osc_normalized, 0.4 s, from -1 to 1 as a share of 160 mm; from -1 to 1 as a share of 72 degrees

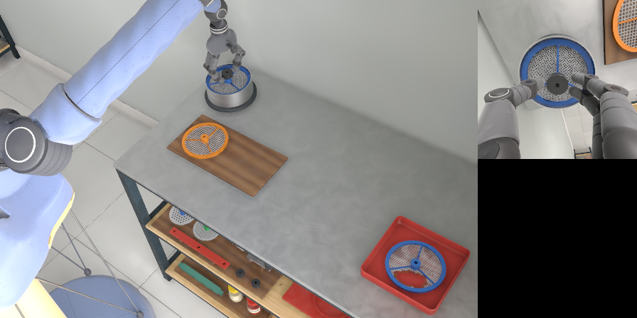R 810 -404 113, 0 0 -100, -81 59 0, 48, tips 0 -36 176, 15 34 178, -15 34 178. Base. Camera -594 -1150 1458, 58 31 -75, 35 -93 -12

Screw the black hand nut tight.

[-0.005, -0.001, -0.001, -0.001, 0.001, 0.592, 0.37, 0.000, 0.000, 0.000, 0.000, 0.000, 0.000, 0.000, 0.000, 0.000, 0.000, 0.000, 0.000]
